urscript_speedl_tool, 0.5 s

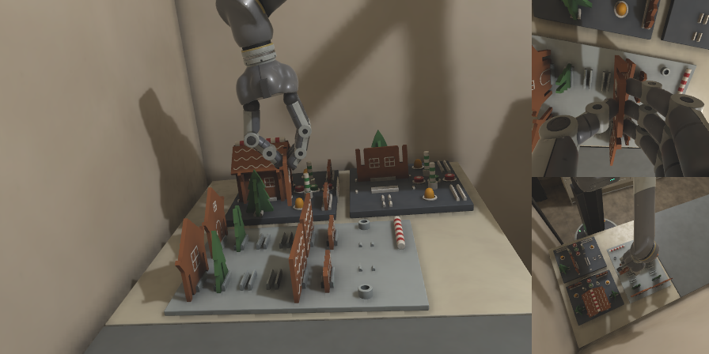R 0 264 946, 12 99 -1, 99 -12 -4, 2, tips 0 -14 176, 30 12 178, 0 12 178, -30 12 178. Base. Camera 446, -4 30 95, 99 13 0

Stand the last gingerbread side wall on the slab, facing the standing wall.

speedl(in_tool([0.090, 0.105, -0.017, 0.00, 0.08, -0.73]), a=5)
rq_move(255)
set_thumb([0.000, 0.000, 0.000])
set_index([0.000, 0.000, 0.000])
set_middle([0.000, 0.000, 0.000])
set_ring([0.000, 0.000, 0.000])
set_base([0.000, 0.000, 0.000])
